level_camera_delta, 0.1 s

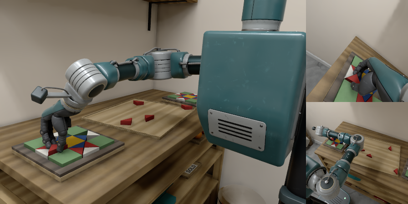R -248 282 566, -4 100 1, -81 -4 58, 21, tips 15 27 125, 24 63 126, 6 64 126, -10 42 60, -22 40 55. Base. Camera 330, 1 26 97, 100 -5 0

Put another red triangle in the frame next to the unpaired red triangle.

R500500500500500500505t500497500i500503500m500503500r500500500l500500500 B500500500
